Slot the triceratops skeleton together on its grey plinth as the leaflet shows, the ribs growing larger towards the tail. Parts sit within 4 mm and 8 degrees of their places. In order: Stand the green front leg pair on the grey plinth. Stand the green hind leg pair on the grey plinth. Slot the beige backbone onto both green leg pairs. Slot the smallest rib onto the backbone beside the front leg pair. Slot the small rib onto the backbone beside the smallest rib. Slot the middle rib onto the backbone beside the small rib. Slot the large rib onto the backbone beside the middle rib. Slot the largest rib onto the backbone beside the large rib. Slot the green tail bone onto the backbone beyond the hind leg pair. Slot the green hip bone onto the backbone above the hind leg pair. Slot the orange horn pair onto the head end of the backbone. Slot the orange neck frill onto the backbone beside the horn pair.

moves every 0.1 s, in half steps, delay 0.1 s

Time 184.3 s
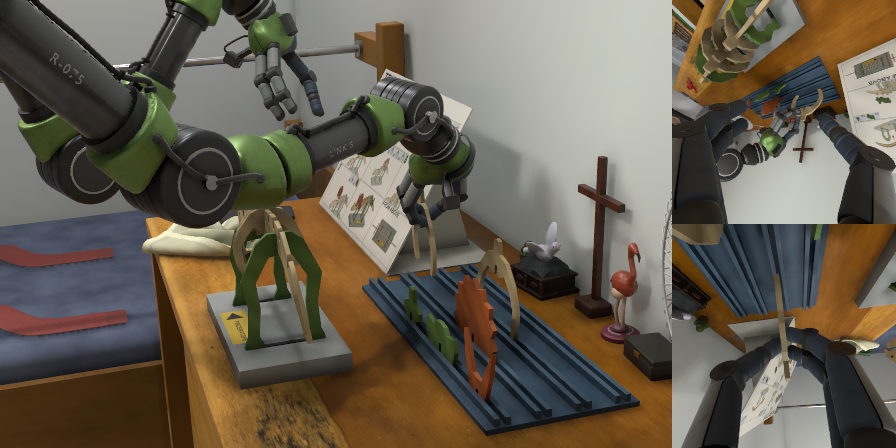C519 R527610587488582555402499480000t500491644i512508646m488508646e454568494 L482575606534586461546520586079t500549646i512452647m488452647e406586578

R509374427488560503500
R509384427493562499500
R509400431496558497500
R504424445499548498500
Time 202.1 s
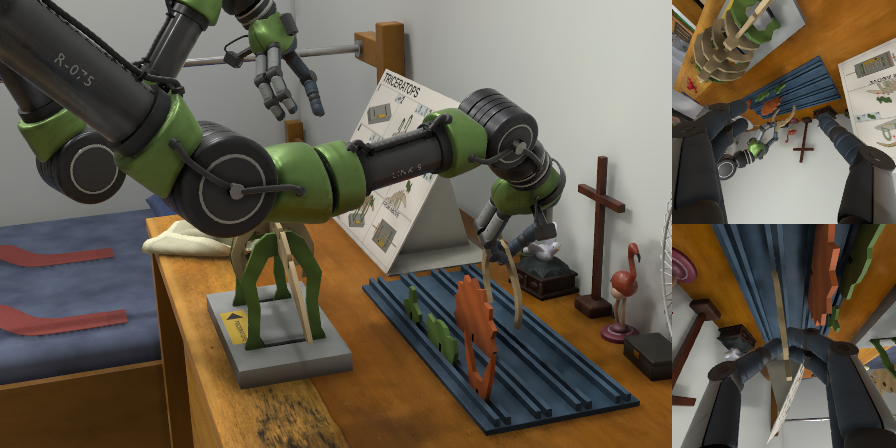C519 R550612554487587548403499474000t500492643i512509645m488509645e463567482 L483575606534586461546520586079t500549646i512452647m488452647e406585578

R473378475489544496500
R466376472489554492500
R465386473492556488500
R467400474498550486500
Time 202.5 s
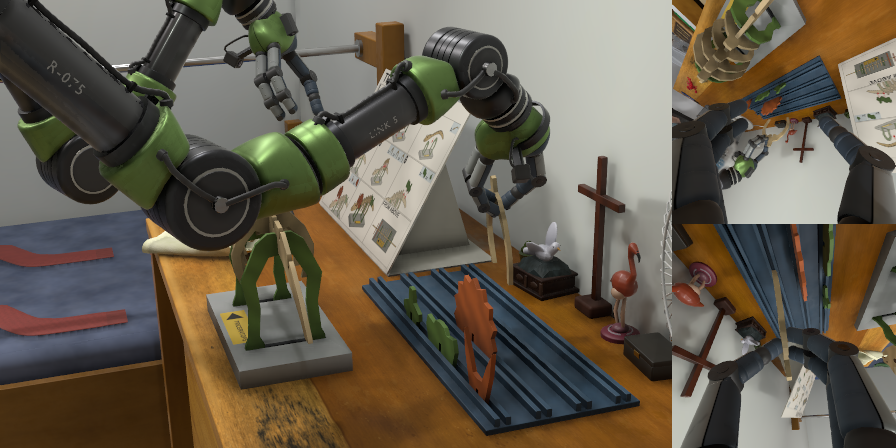C519 R547595551498590544400501495000t500492643i512509645m488509645e459570482 L483575606534586461546520586079t500549646i512452647m488452647e406585578

R472424478500540487500
R478446482501528488500
R486470489499516494500
R493484495
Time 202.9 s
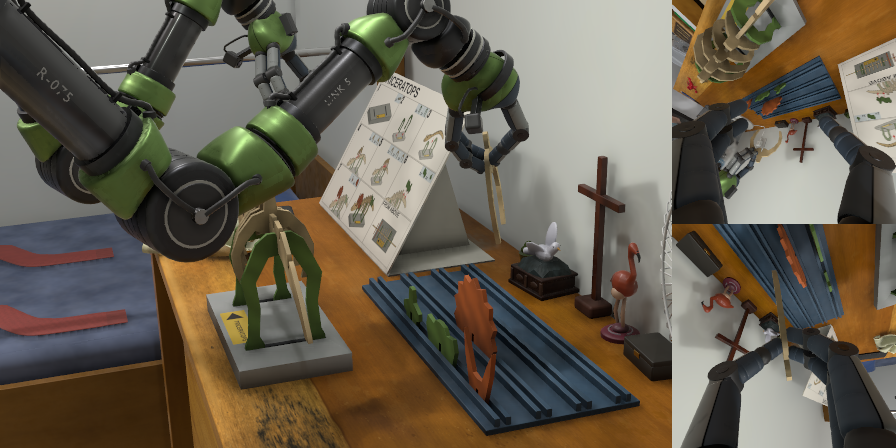C519 R542581547517589542402509520000t500492643i512509645m488509645e453573484 L482575606534586461546520586079t500549646i512452647m488452647e406585578

R496494497500502500500
hold
hold
Rt500517491i500483492
B498502500
